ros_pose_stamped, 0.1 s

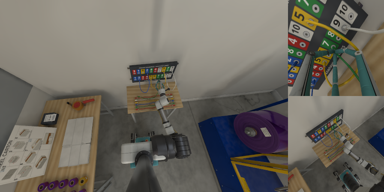R 705 -244 166, 98 2 -19, -19 0 -98, 3, tips 0 -11 200, 7 0 196, -6 0 195. Base. Camera 40 -12 1137, 45 -4 -89, -9 -100 0
pose: {position: {x: 0.7054, y: -0.2443, z: 0.1656}, orientation: {x: -0.550, y: 0.539, z: -0.444, w: 0.458}}
gripper: {position: 0.0032}
thumb: {thumb_x: 0.0000, thumb_y: -0.0111, thumb_z: 0.1999}
index: {index_x: 0.0066, index_y: -0.0004, index_z: 0.1955}
middle: {middle_x: -0.0062, middle_y: -0.0004, middle_z: 0.1951}
base: {forward: 0.0000, left: 0.0000, turn_left: 0.000}

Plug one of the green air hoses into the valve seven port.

pose: {position: {x: 0.7209, y: -0.2440, z: 0.1661}, orientation: {x: -0.544, y: 0.535, z: -0.450, w: 0.464}}
gripper: {position: 0.0096}
thumb: {thumb_x: 0.0000, thumb_y: -0.0086, thumb_z: 0.1992}
index: {index_x: -0.0110, index_y: -0.0058, index_z: 0.1882}
middle: {middle_x: 0.0108, middle_y: -0.0063, middle_z: 0.1878}
base: {forward: 0.0000, left: -0.0001, turn_left: 0.000}
